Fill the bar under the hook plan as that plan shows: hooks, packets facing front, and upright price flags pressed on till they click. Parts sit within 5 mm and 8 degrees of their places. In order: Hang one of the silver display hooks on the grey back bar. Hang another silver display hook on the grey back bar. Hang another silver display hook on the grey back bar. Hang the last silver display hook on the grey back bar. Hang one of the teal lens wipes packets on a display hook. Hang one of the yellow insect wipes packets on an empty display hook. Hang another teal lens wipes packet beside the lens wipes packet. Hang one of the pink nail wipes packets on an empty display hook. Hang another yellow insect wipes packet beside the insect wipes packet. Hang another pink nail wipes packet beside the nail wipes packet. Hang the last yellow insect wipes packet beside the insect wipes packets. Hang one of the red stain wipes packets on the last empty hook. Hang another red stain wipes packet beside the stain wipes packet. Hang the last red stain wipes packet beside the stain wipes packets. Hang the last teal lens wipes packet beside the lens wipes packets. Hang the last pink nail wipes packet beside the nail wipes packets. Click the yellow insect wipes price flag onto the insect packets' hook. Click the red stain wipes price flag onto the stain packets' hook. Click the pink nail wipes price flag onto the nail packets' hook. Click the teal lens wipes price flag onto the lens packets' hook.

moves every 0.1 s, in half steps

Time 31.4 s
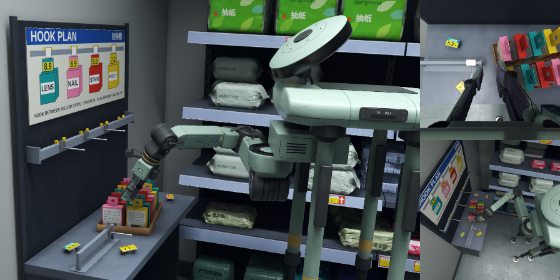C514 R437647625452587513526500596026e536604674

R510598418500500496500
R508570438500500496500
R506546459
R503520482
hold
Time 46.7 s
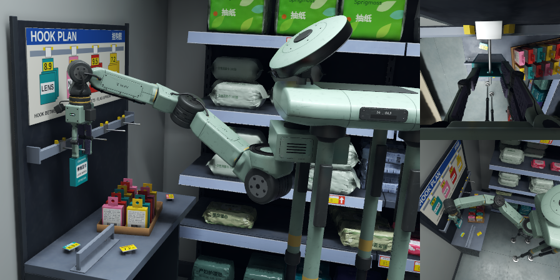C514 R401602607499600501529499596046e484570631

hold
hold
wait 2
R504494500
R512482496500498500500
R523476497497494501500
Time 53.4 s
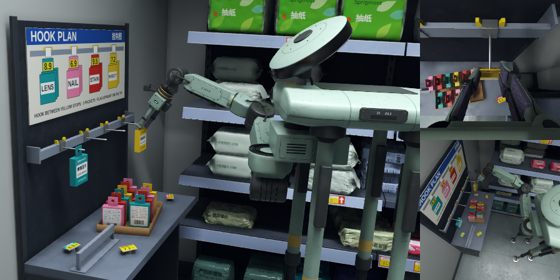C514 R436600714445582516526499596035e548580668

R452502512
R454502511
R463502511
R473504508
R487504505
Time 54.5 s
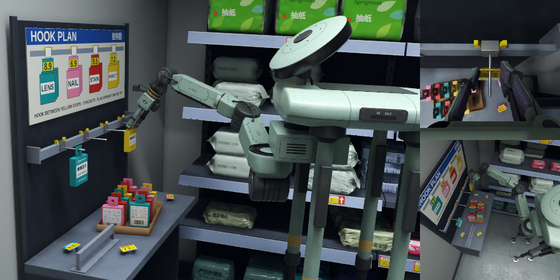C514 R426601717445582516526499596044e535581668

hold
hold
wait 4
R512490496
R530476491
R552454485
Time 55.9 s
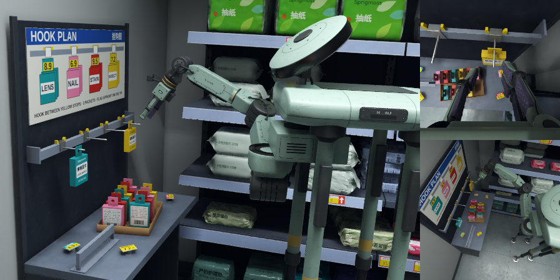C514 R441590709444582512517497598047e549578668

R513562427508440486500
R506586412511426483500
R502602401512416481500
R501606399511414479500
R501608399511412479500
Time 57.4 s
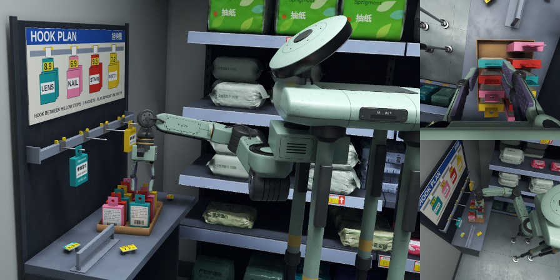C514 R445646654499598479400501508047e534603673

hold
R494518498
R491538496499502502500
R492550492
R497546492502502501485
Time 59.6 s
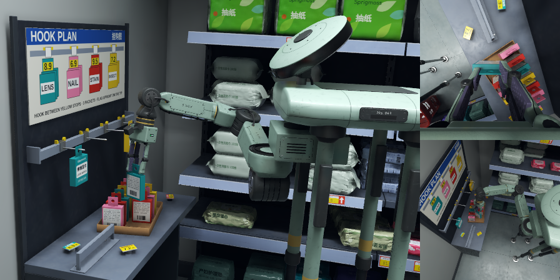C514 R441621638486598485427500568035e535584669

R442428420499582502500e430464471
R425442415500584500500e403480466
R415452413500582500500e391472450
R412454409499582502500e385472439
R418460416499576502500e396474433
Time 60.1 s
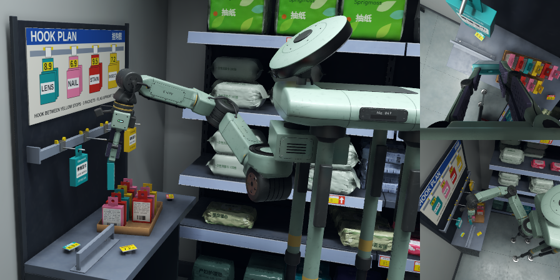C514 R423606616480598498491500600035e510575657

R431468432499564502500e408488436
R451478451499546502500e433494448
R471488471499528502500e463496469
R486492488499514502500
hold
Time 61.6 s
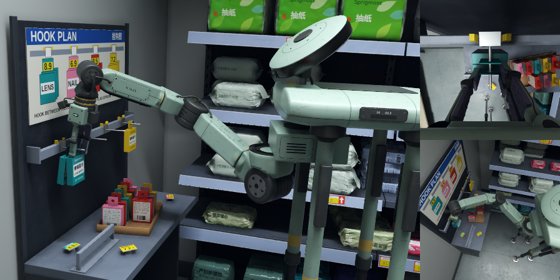C514 R398601608482598507528499596035e487574637

R483504504
hold
hold
hold
R500500500500500500516
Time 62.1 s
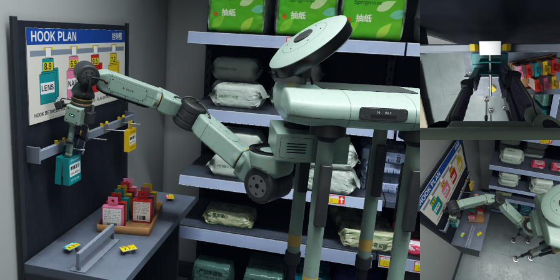C514 R396602609481598507528499596035e485574636

hold
R500502500
hold
hold
hold
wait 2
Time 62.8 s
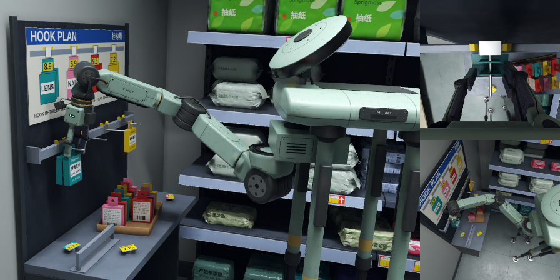C514 R396602609481598507528499596051e485574636

R507492499
R517482496
R532474491
R547474485
R556484486498498499496
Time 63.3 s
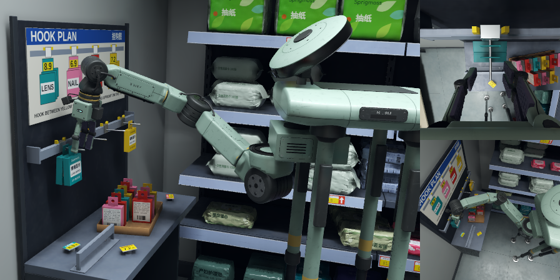C514 R403597606480598507527499596051e489571639

R552502495498492499500
R548526509498478499500
R546550525501458498500
R544572544501440498500
R545592560499424497500
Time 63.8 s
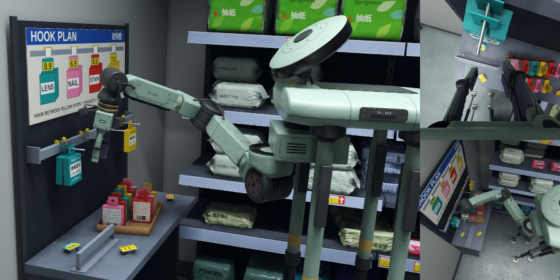C514 R415608612480598500494498600047e500577652

R544604570498412499500
R547608574498408499500
R544602570498410499500
R543600568499414497500
R532590565501418498500
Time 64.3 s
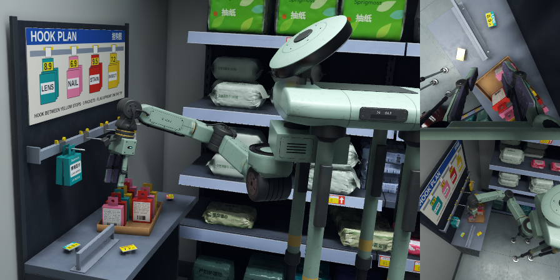C514 R427635631487598484425500566047e514602668

R517576563500422500500
R495552559500428500500
R476534557500434500500e476496490
R467522549502444501500e465480485
R468508535502462501500e463486485
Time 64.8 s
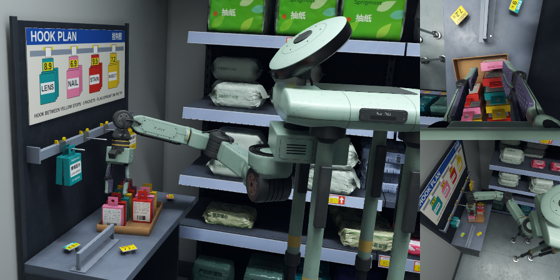C514 R423646645497598479401500515047e513608668

R479500519502478501500
R491500507
hold
hold
hold
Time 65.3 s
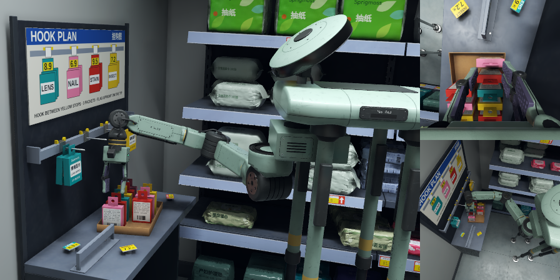C514 R421646646498598479400500509047e509608666

R499520497
R499540493
R498550488
R498546488500500500485
R499530493
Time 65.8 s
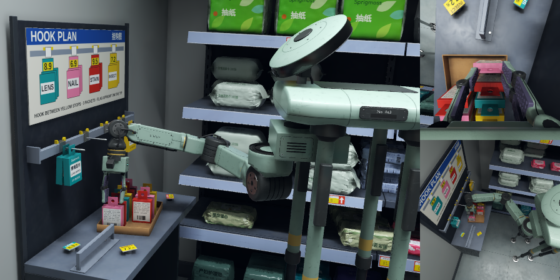C514 R421655644499598480400500509043e510612667

hold
R500500500
hold
R500500500
R500500500500500500496
R500498500
R503486499
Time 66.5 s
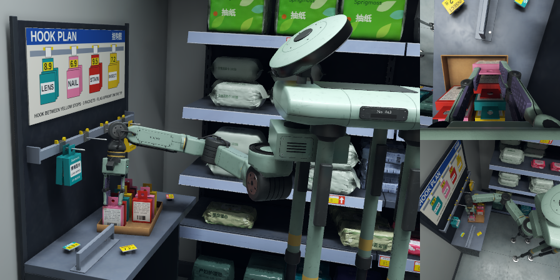C514 R421656644499598480400500509035e510613667

R505470498
R519444495
R534424492
R544410488500506500500e536434508
R546404484500516500500e543426507
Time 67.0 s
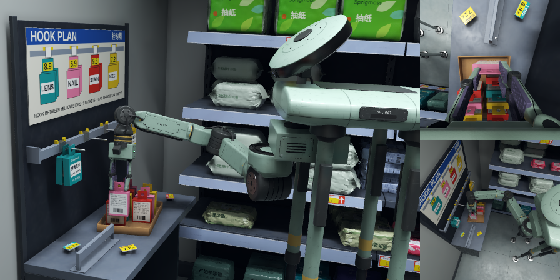C514 R428639642497598480401500512035e514605668

R549398481500534500500e550428505
R547398481498552499500e553436503
R546396478498572499500
R542400476498584499500
R534412480498586499500e545440491
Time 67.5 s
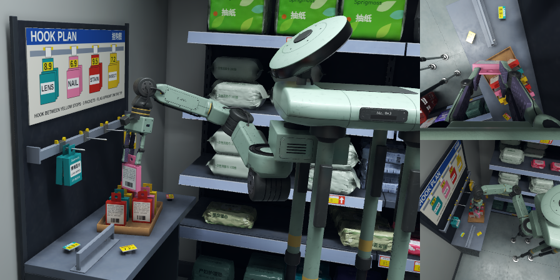C514 R438615637488598484418499557035e528586668

R521426485498582499500
R500442494498578499500
R480456500498576499500e491462481
R455472509500574500500e458492487
R435484516500578500500e443490481
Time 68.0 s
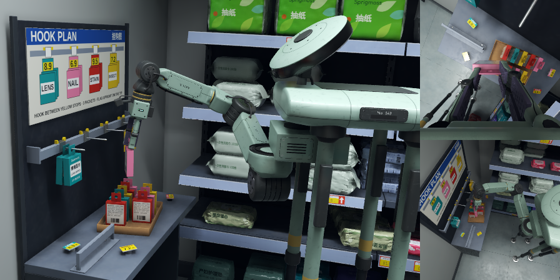C514 R435601637480598496480500598035e529576664

R425496519500574500500e440480473
R426498521502568501500e435494475
R444500516501548503500e447504482
R463502511501530503500e468502489
R484500506502516501500
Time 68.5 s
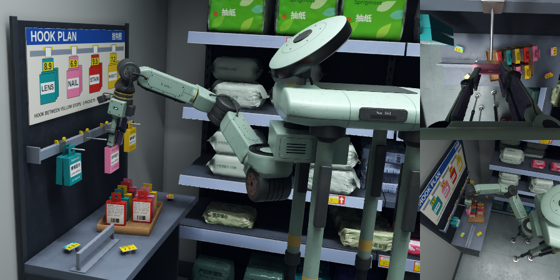C514 R421600640480598505524500597035e515574659

hold
hold
hold
hold
R490502502497498501500
R478502506
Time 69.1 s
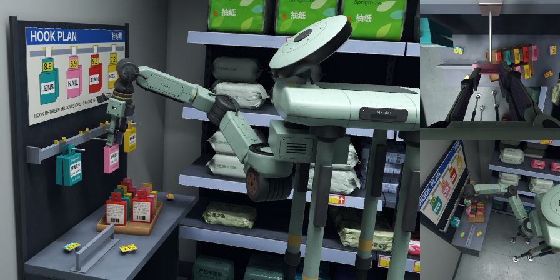C514 R420600641480598505526500596035e514574658

R463502511
R454502511
R451502514
R453502513
R463504511
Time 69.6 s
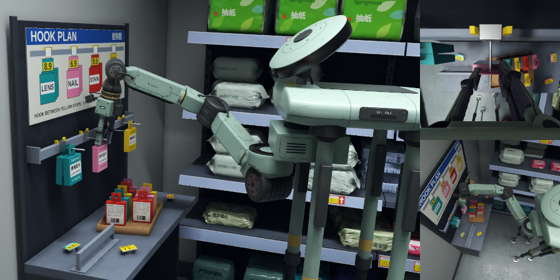C514 R409601644481598504526501597035e504575653

R473504508
R485502505
hold
hold
hold
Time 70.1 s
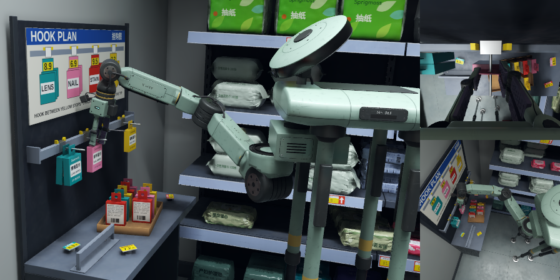C514 R406602645480598505526501597035e501575652

R500500500500500500516
R500502500
hold
hold
hold
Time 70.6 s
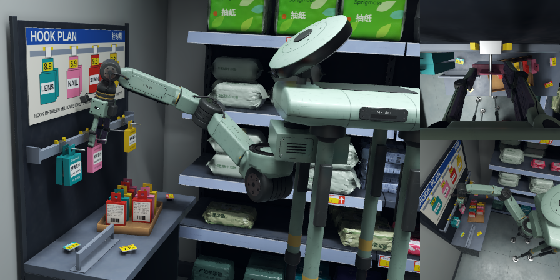C514 R406602645480598505526501597051e501575652

hold
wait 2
R505494498
R518480494
R537472489
R559474483
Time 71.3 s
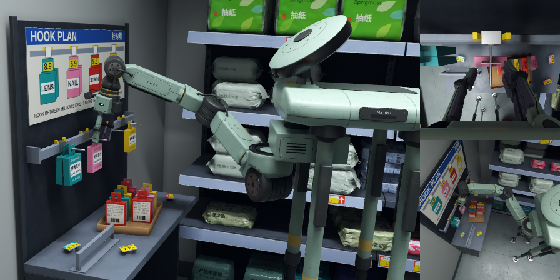C514 R411598643480598505526501597051e504573653

R575486481498498499496
R586496481
R583508489498490499500
R573520502497480501500
R559538525497462503500
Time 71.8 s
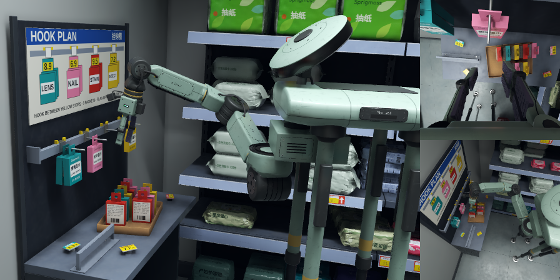C514 R430599641478598502516502599047e522574661

R545556549496446505500
R535574573493428506500
R530586588492414508500
R529594597494406510500
R530596601494404510500
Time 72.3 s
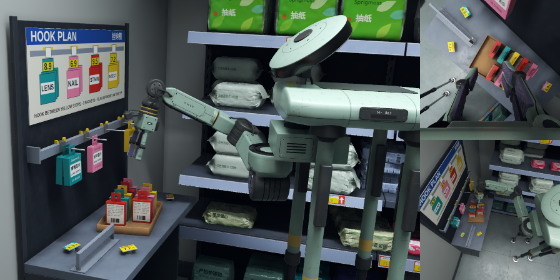C514 R439620662477595480448506585047e534598672

R528596600494404510500
R528596598495404511500
R526592593495408511500e477538497
R525580582496418509500e472498495
R518560562497438507500e477476493
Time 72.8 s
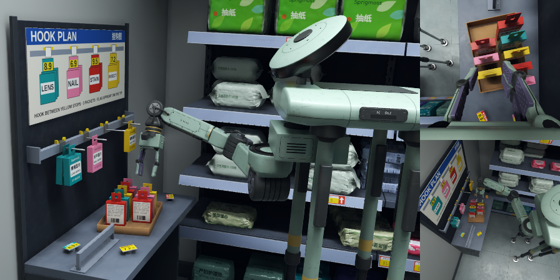C514 R446643685492592460403502523047e531611673

R513536542500460504500e481472494
R507518525501476503500e484480496
R502506510
R499502502502498501500
hold
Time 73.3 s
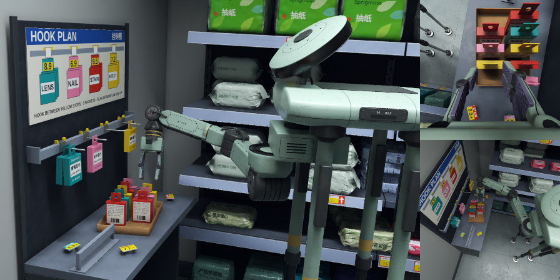C514 R447646689497591460400500509047e527607672

hold
R500516494e513498501
R500534485e521498502
R500546480
R498542480500500500485
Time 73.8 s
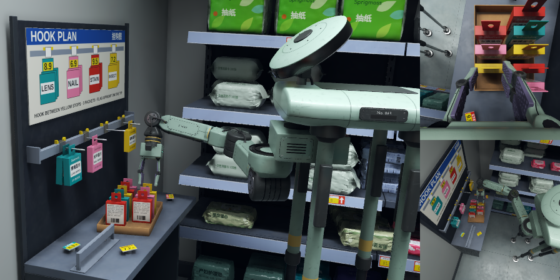C514 R447653686497592460400500509047e530607673

R498528488
R500512496
hold
hold
hold
hold
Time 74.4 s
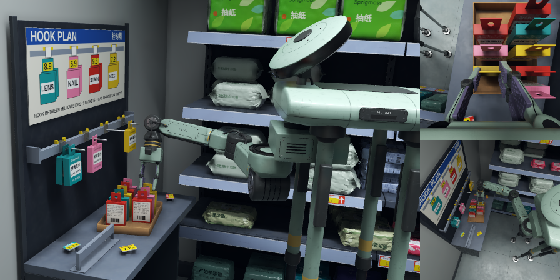C514 R447656685496592460400500509035e531609673

R500482500
R500464500
R500450504499508502500
R502448510500520500500
R506440522500542500500
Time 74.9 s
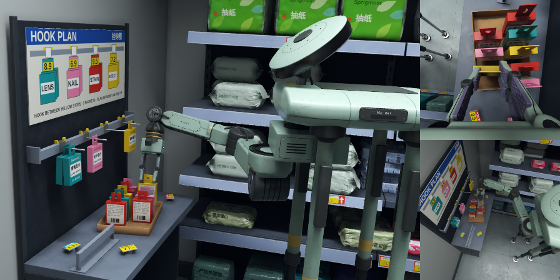C514 R447645687493592461402500519035e532605673

R509430532500562500500
R513416542500580500500
R511404546500592500500
R510402550500596500500
R504402554499598502500e546428482
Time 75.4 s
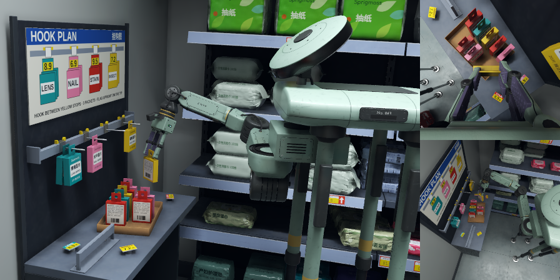C514 R449623698468592477442500581035e545593673

R490404554499600502500
R478412554500598500500
R468424552500588500500e470454483
R464436546500576500500e454478490
R470456535499556502500e457494495
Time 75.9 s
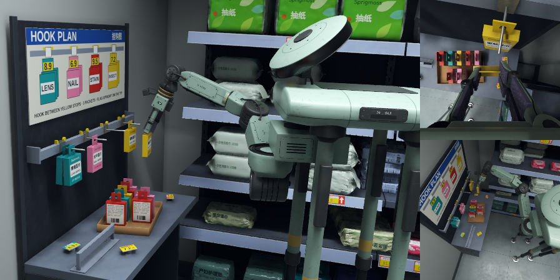C514 R443602711461592506516500599035e543579668

R480474522500536500500e467496495
R491490511e484496496
R497494503502506501500
hold
hold
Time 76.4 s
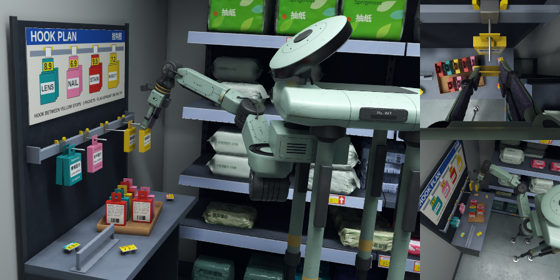C514 R441600713461591511527499596035e539578667

R488502502
R476504505498498499500
R464504509
R454502511
R452502512
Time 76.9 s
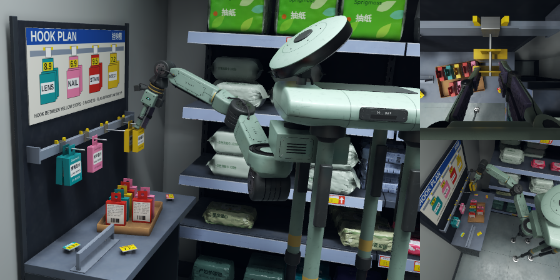C514 R433600715461592510526501597035e530578666

R453502513
R462502513
R471504507
R485504505
hold
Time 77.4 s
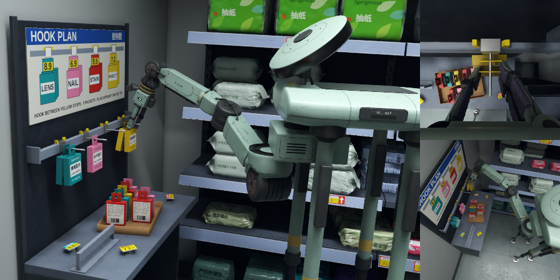C514 R426601717462592510526500597035e517579662

hold
hold
R500500500499500502516
hold
hold
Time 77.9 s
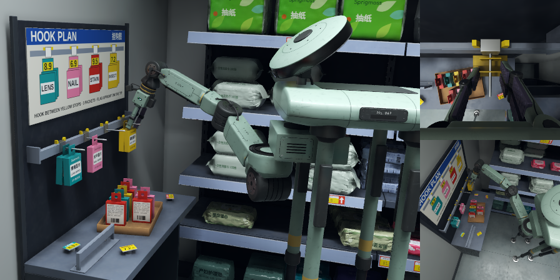C514 R425601717461591510526501597039e518579663

R500502500
hold
hold
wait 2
R507494499
R517482496
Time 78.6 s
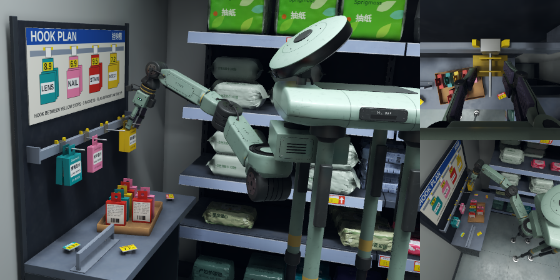C514 R426601717461591510526501597051e519579663

R534464490
R550446484
R558442481501498498496e550482504
R550458479501494498500e537498509
R537482474501484498500e536510513
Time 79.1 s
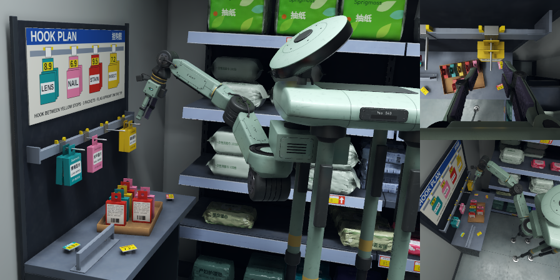C514 R437590713461591510525500597047e529575664

R530506465502472496500e537516515
R522530446502454494500
R518558432503436493500
R513580417506422492500e538546522
R512594408506412490500e528548520
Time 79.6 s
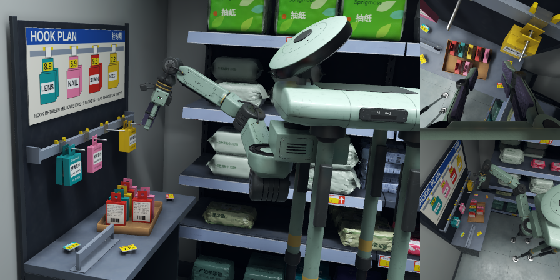C514 R443600698464593497480496598047e540583669

R511600411505408489500
R510608418505404489500
R506616433505406489500
R501620451506408490500
R499618465506414490500
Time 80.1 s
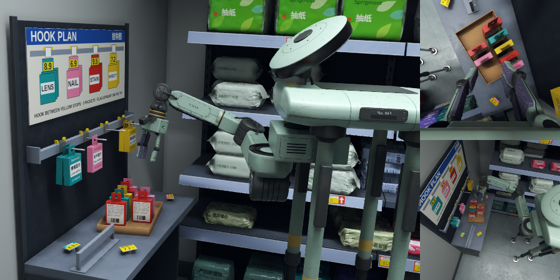C514 R446624681481596481419496559047e539599673

R498604480506426492500e473534502
R499580487503444493500
R499550493502464494500
R499526497501480498500
R500510500
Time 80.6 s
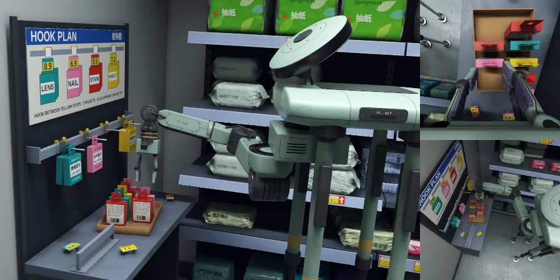C514 R445646676498598478400500509047e533605673

R502502501
hold
hold
R500518496503500499500
R499538491
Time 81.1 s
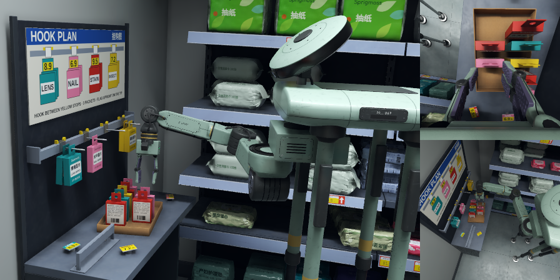C514 R446646676498598478400500509047e534606674

R498550488
R499546491500502500485
R500532494
hold
R500502500
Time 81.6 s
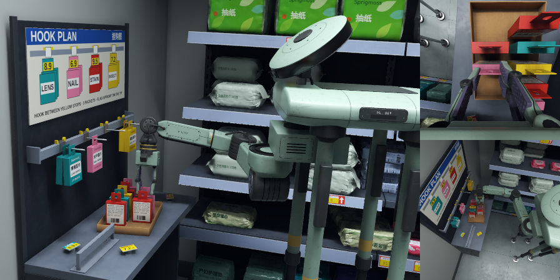C514 R445656674498598480400500509037e535610674

hold
hold
R500484500
R500462500
R500426500
